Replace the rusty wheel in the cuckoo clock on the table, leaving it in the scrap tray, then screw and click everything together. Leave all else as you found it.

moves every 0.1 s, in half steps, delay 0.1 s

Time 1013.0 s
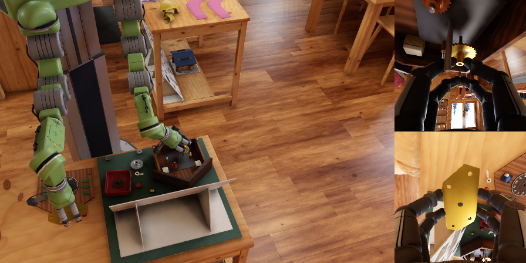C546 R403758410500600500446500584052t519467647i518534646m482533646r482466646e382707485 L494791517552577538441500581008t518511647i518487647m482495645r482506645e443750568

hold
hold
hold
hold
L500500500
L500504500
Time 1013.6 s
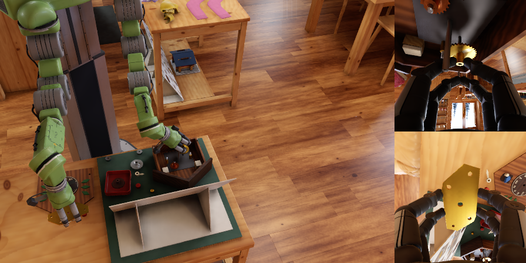C546 R403758410500600500446500584052t519467647i518534646m482533646r482466646e382707485 L494791517552577538441500581008t518511647i518487647m482495645r482506645e443750568

L500504503
L500504506
L499502504
L499502504
L500502503
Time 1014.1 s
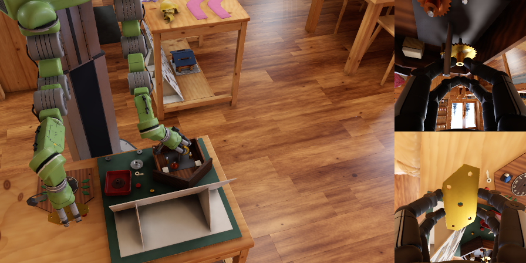C546 R403758410500600500446500584052t519467647i518534646m482533646r482466646e382707485 L494792517552576538441500581008t518511647i518487647m482495645r482506645e443751568

L500502503
L500502503
hold
L499500504
hold
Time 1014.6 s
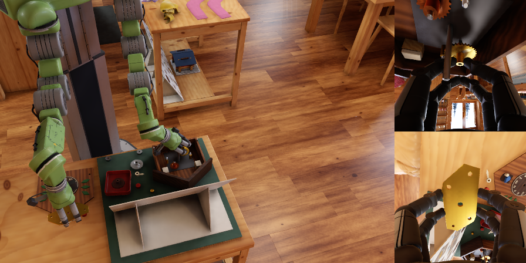C546 R403758410500600500446500584052t519467647i518534646m482533646r482466646e382707485 L494793517552576538441500581008t518511647i518487647m482495645r482506645e443751568

hold
hold
L500504503
L500510503
L500514503
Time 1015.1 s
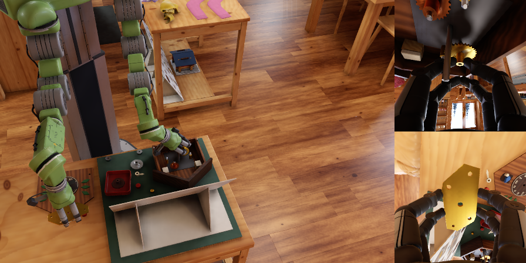C546 R403758410500600500446500584052t519467647i518534646m482533646r482466646e382707485 L494794517552576538441500581008t518511647i518487647m482495645r482506645e443752569

L500516503
L499516504
L499514504
L500510503
L500506503
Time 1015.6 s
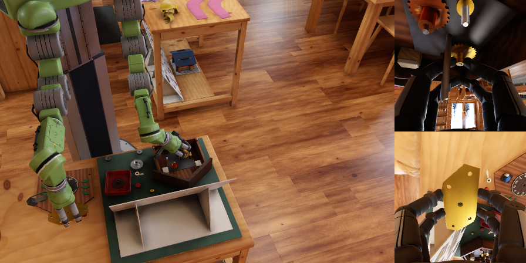C546 R403758410500600500446500584052t519467647i518534646m482533646r482466646e382707485 L494799517552576538441500581008t518511647i518487647m482495645r482506645e443753569

hold
hold
hold
L500500503t500495498i500508497m500506497r500493497
Lt499500500i500501500m500501500r500499500
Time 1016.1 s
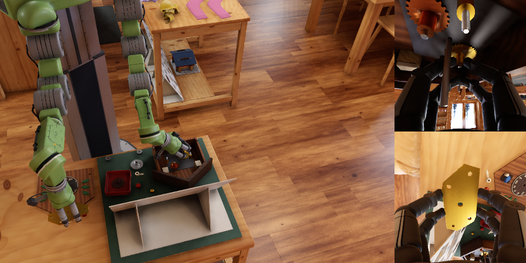C546 R403758410500600500446500584052t519467647i518534646m482533646r482466646e382707485 L494800517552577538441500581008t518511647i518487647m482495646r482506645e443753569

Lt500501500i500499500m500499500r500501500
L499498504t500501500i500498500m500499500r500502500
Lt501502500i500498500m500498500r500502500
L500492503t500503500i500497500m500498500r500503500
L500476503t500505499i500495499m500491500r500508500
L500460503t500503499i500497499m500491500r500508500
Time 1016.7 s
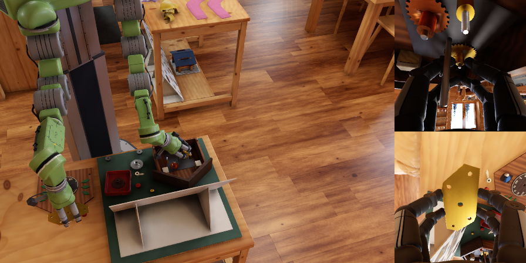C546 R403758410500600500446500584052t519467647i518534646m482533646r482466646e382707485 L494799517552577538441500581016t518515647i518484647m482492646r482510646e443753569

L499448504t500502500i500499500
L497440506m500495500
L486438509502508507500r500502500
L474444514503518514500r500501501
L462460517503526520500
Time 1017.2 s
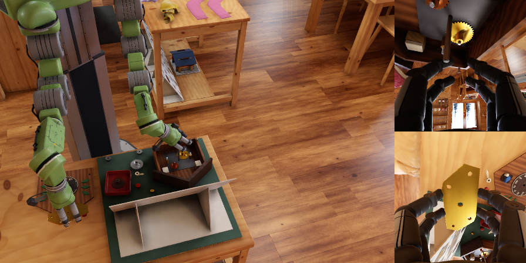C546 R403759410500600500446500584052t519467647i518534646m482533646r482466646e382707485 L492785517551578536445498583020t518518647i518482647m482482646r482517646e442748571

L457480520505528521500m500500501
L455496521506530522500
L454502520505532524500
L452504513504534523500
L452504507503534520500
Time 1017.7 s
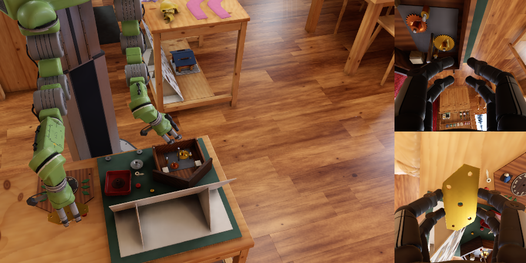C546 R403758410500600500446500584052t519467647i518534646m482533646r482466646e382707485 L480781521543587525471487595020t518518647i518482647m482482647r482518647e438747580

L450500497502532518500
L449498490501532520500
L448498479499534518500
L451502473499536516500
L454506470499536516500
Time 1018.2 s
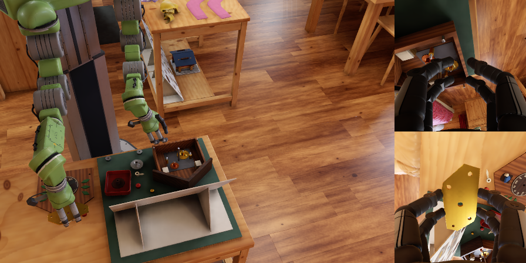C546 R403758410500600500446500584052t519467647i518534646m482533646r482466646e382707485 L467782517535593513504485599020t518518647i518482647m482482647r482518647e435748582

L457512470496536516500
L461520471495536514500
L462524473496536513500
L464528474495536511500
L465530473492538512500
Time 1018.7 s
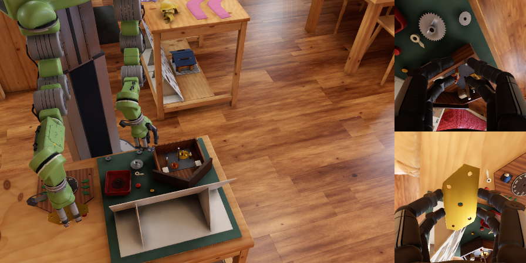C546 R403758410500600500446500584052t519467647i518534646m482533646r482466646e382707485 L456787508525597501538489592020t518518647i518482647m482482647r482518647e434754580

L465532473492538512500
L465532476492536509500
L468534478493532507500
L476534485492526506500
L486522492494514503500
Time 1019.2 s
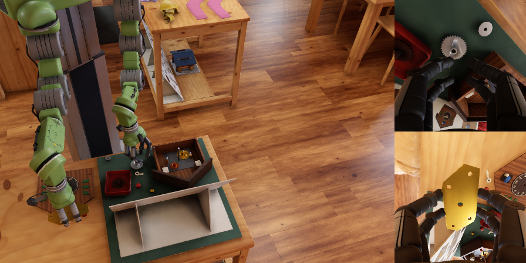C546 R403758410500600500446500584052t519467647i518534646m482533646r482466646e382707485 L448795501517598490563497577020t518518647i518482647m482482647r482518647e433758581

hold
hold
hold
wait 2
L503498503
hold
